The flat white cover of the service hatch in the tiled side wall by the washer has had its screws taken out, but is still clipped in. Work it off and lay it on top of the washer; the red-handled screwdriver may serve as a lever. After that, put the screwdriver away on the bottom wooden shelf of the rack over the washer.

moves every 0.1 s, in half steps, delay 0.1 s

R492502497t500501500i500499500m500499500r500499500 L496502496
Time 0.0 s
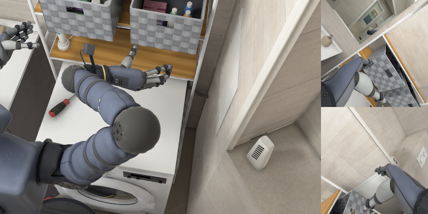C561 R508711406558522579581498441096t515488623i521606624m504606625r487607622l472604602e493666324 L413734442591503542542480412096t515512623i521394624m504394625r487393622l472396602e320785411

R494506499503502508500t500509501i500491501m500491500r500491500l500493504e545528509
R502520496502506518500t500511501i500487501m500488500r500488500l500491505
R511534493503508530500t500515501i500486501m500488500r500488500l500491504
R517544492505510541500t500513500i500488500m500488500r500488500l501490504 L494500499
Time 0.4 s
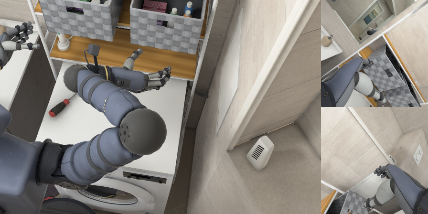C561 R510715405557529577578509439079t515500624i521592626m504595625r488595622l472596607e498669324 L413734442590503542542479412096t515512623i521394624m504394625r487393622l472396602e320785411

R517550492507510545500t500512500i500489500m500488500r500488500l501492502e583566493
R513552491507510549500t500511500i500490500m500488500r500488500l500490502e583574493
R509550493506510551500t500505500i500495500m500495500r500495500l500494500
R502548496506510551500t500503500i500496500m500495500r500495500l500495500
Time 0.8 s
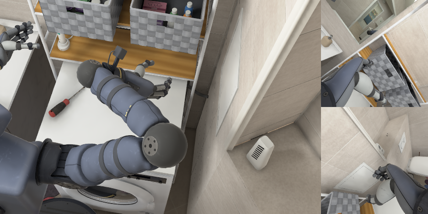C561 R515727403550545574564538434053t515513624i521580626m504581625r488581622l472584609e511680320 L413734442591503542542479412096t515512623i521394624m504394625r487393622l472396602e320785411

R494546497508508551500t500499500i500499500m500499500l500497500
R490542501509508549500t500510499i500494499m500496499r500498500
R486540502509508549500t500502500i500499500m500498500
R483540504511508549500t500510499i500495499m500496499
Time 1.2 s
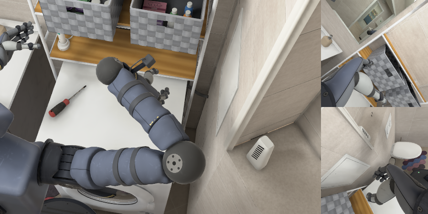C561 R515738403535557574540563433044t515518624i521576625m504578625r488579622l472581609e521693317 L413734442591503542542480412096t515512623i521394624m504394625r487393622l472396602e319785411

R481542506510508551500t500497500i500502500m500500501
R481542506510508551500m500501500
R479536506509508545500
R479532508508508539500e533608514
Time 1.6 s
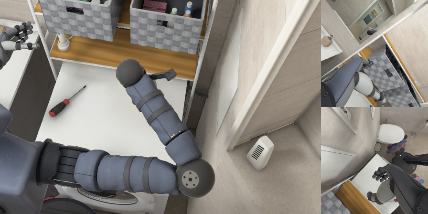C561 R511748405517561577509577437047t515516624i521577625m504578625r488579622l472581609e530713316 L413734442591503542542479412096t515512623i521394624m504394625r487393622l472396602e320785411

R477530509508508539500e521590506
R468532513507508541500e509552489
R462536516509510545500
R460540516509512547500
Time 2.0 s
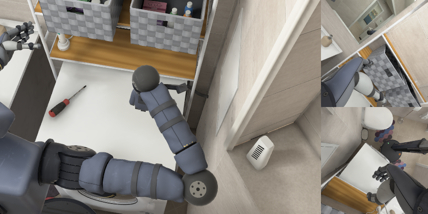C561 R506756407503560580480578441047t515516624i521578625m504578625r488579622l472581609e531723313 L413734442591504542542480412096t515512623i521394624m504394625r487393622l472396602e319785411

R460540516509514549500
R458540517509516549500
R458544519509516549500
R457546523507518547500
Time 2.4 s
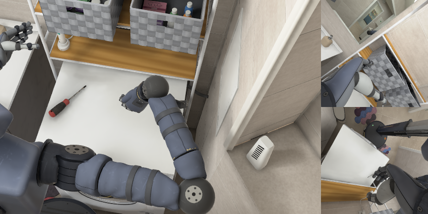C561 R496765411490554584446567450047t515516624i521578625m504578625r488579622l472581609e529720307 L412733441591503542542479412096t515512623i521394624m504394625r487393622l472396602e319785411

R457550525505520547500 L498502502500500500500
R451552529503520547500
R444554530503520547500
R438556531501522546500
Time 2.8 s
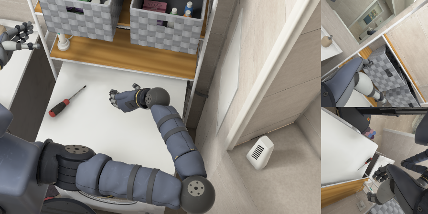C561 R486776418484547587418543462047t515516624i521578625m504578625r488579622l472581609e531724311 L413734442591504542542480412096t515512623i521394624m504394625r487393622l472396602e320785411

R434558535497524544500
R425562540495524544500
R421566543493526542500
R416568547489528541500
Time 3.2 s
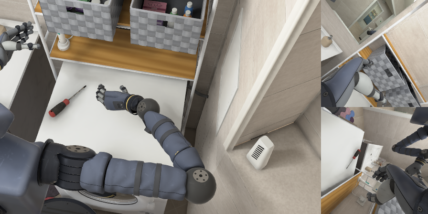C561 R472789426485544588403511478047t515516624i521578625m504578625r488579622l472581609e534738322 L413734442590504542542480412096t515512623i521394624m504394625r487393622l472396602e319785411

R412570549486528539500 L494502501
R404568550482528536500e486588589
R400566551478532534500e478572602
R400566551474534531500e470562607
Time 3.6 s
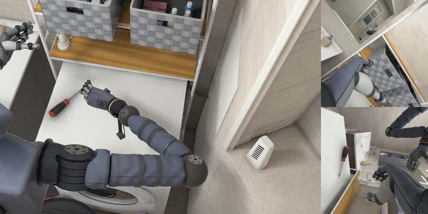C561 R455804436490551585402480500047t515516624i521578625m504578625r488579622l472581609e532754342 L413734442590504542542480412096t515512623i521394624m504394625r487393622l472396602e320785411

R400572545471532529500e458562604
R403576539469532525500
R402576531466532520500
R401574521462532516500
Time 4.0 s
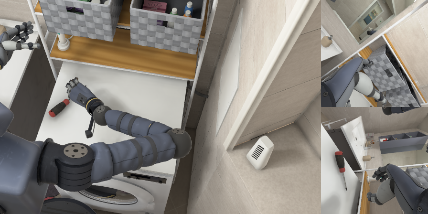C561 R435822444498570572411467530047t515516624i521578625m504578625r488579622l472581609e520766367 L413734442590504543542480412096t515512623i521394624m504394625r487393622l472396602e320785411

R400570513462532512500
R409560502465528506500e434528567
R422550493470522503500e444512554
R441536489476516499500
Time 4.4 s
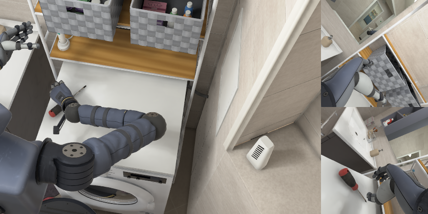C561 R416836445507586550422474556047t515516624i521578625m504578625r488579622l472581609e502775384 L412734442590503542542480412096t515512623i521394624m504394625r487393622l472396602e321785411

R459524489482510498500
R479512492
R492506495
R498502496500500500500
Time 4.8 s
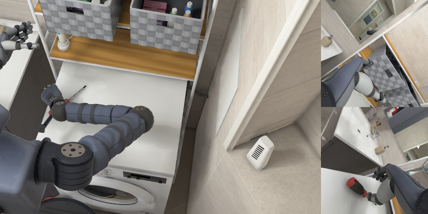C561 R411840443510590543424479562047t515516624i521578625m504578625r488579622l472581609e496776388 L412734442591503542542480412096t515512623i521394624m504394625r487393622l472396602e321785411

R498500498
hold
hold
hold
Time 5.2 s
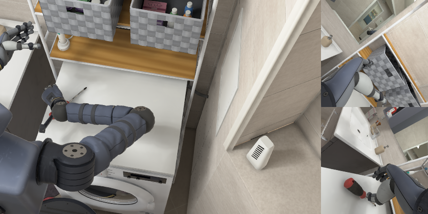C561 R411839443509590542424479562047t515516624i521578625m504578625r488579622l472581609e496776388 L413734442591504542542480412096t515512623i521394624m504394625r487393622l472396602e321785411

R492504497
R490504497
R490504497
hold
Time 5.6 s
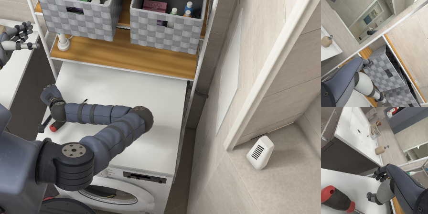C561 R410840443510590543424479562047t515516624i521578625m504578625r488579622l472581609e495777388 L412734442591503542542480412096t515512623i521394624m504394625r487393622l472396602e321785411

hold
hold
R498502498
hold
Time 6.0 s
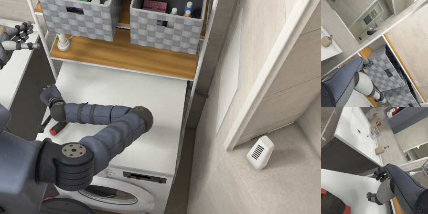C561 R410840443509590543424479562047t515516624i521578625m504578625r488579622l472581609e495777388 L413734442591504542542480412096t515512623i521394624m504394625r487393622l472396602e321785411

R500504480
R507508455
R514514431500502500500
R517516417500504500500e548506451
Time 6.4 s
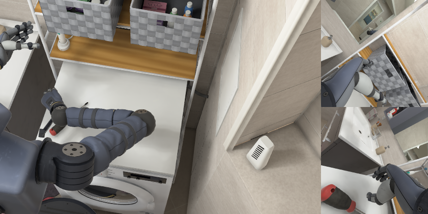C561 R412841435510590542425479562047t515516624i521578625m504578625r488579622l472581609e499780383 L412734442591503542542480412096t515512623i521394624m504394625r487393622l472396602e321785411

R515526423
R511540441
R506550466498500498500
R499554488
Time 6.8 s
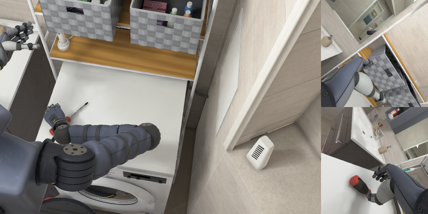C561 R416848422510590542425479563047t515516624i521578625m504578625r488579622l472581609e502785375 L413733441591503542542480412096t515512623i521394624m504394625r487393622l472396602e321785411

R494546499
R494534499
R494518499
hold
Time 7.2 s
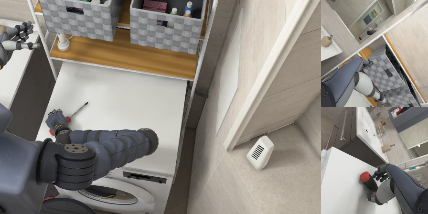C561 R416856422511590542425480563048t515516624i521578625m504578625r488579622l472581609e500789373 L412734442590504542542480412096t515512623i521394624m504394625r487393622l472396602e320785411

hold
hold
hold
hold
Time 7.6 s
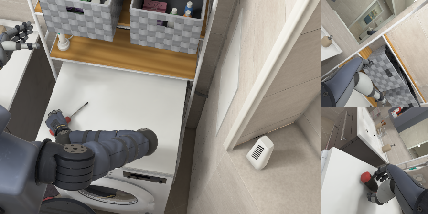C561 R416856422511590542425480563048t515516624i521578625m504578625r488579622l472581609e500789373 L413734442591503542542480412096t515512623i521394624m504394625r487393622l472396602e321785411

R498502498
R500502500t500499501
hold
hold
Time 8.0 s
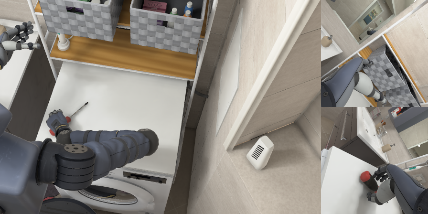C561 R416855422511590542425480563048t515516625i521578625m504578625r488579622l472581609e500788373 L413734442591503542542480412096t515512623i521394624m504394625r487393622l472396602e321785411

R496504498
Rt501499500
Rt501505499i500496500m500495500r500495500l500496500
hold
Rt501505500i500496500r500495500l500496500
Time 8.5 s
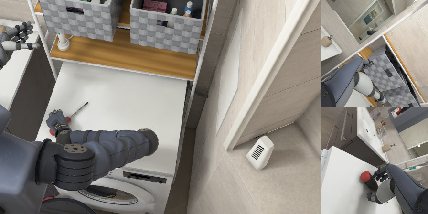C561 R416856422511590542425480563043t515518624i521576625m504576625r488576622l472579609e500788373 L413734442591503542542480412096t515512623i521394624m504394625r487393622l472396602e321785411

Rt500504500i500496500m500496500r500495500l500496500
Ri500496500m500496500r500495500l500496500
Rt500504500i500496500m500496500r500495500l500496500
Rt500504500i500496500m500496500r500495500l500496500
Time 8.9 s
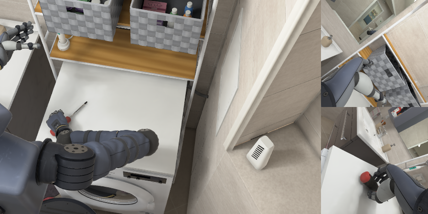C561 R416856422511590542425480563034t515522624i521571625m504571625r488570622l472574609e500788373 L413734442591503542542480412096t515512623i521394624m504394625r487393622l472396602e321785411

Ri500496500m500496500r500495500l500495500
Rt500499500i500501500m500496500r500495500l500495500
Rt501506499i500498500m500499500r500498500l500495500
Rt501516496i500493498m500498499
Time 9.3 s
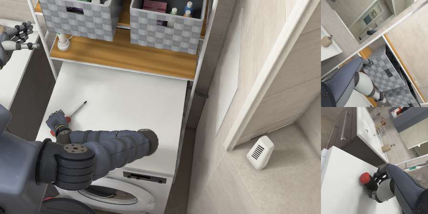C561 R416856422511590542425480563031t515523625i521569625m504567625r488564622l472568609e500788373 L413734442591503542542480412096t515512623i521394624m504394625r487393622l472396602e321785411

Rt502524493i500488497m500496498
Rt502523493i499487497m500494498
Rt502522493i499486496m500492497r500499500l500499500
hold
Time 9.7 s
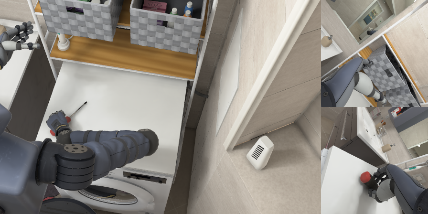C561 R416856422511590542425480563027t515527624i521569625m504568625r488564622l472566609e500788373 L413734442591504542542480412096t515512623i521394624m504394625r487393622l472396602e321785411

hold
hold
hold
hold
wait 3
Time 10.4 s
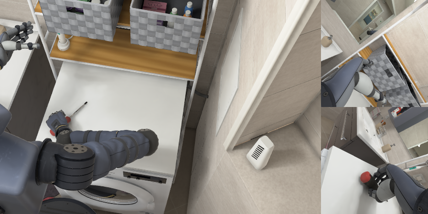C561 R416856422511590542425480563027t515527624i521569625m504568625r488563622l472565609e500788373 L413734442591503542542480412096t515512623i521394624m504394625r487393622l472396602e321785411

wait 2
R496492498e522476500
R498466500e530464505
R509444505502496504500e550446500
R540438519503482512500
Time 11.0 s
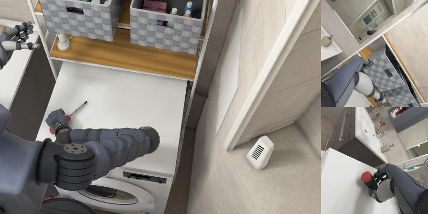C561 R417849423509590542425478562027t516527624i521569625m504568625r488563622l472565609e503784375 L413734442591503542542480412096t515512623i521394624m504394625r487393622l472396602e321785411

R571440530506470521500
R593444535511468527500
R597454529515472530500t500522493m501493498
R579468515515484524500
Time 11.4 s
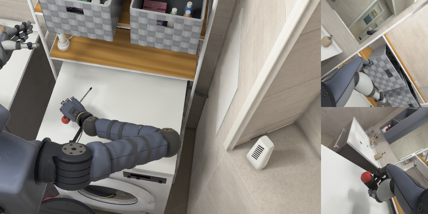C561 R434836431482586548419459543027t515527624i521569625m504568625r488563622l472565609e522770359 L413734442591504542542480412096t515512623i521394624m504394625r487393622l472396602e321785412

R556482504515494514500
R542488503515498510500
R538486506513500510500
R540486506513502511500e484542428
